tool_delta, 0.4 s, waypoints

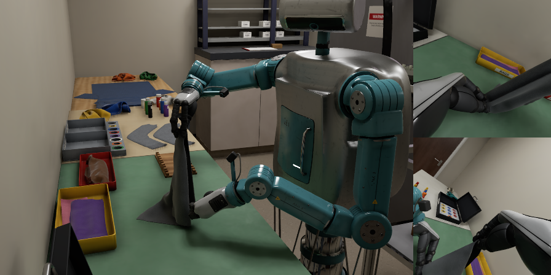R -71 326 1056, -16 91 -39, -34 -42 -84, 0, tips 14 43 125, 25 49 125, 4 48 126. L -35 525 1011, -41 47 78, 74 -34 59, 0, tips 13 -41 126, 21 -49 125, 4 -48 126. Base. Camera 589, 0 31 95, 100 0 0

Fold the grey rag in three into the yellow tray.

R491499495500499505500t503521491i495487495m501491495 L514496488501496503500t505474490i498514494m500507496 B500500500
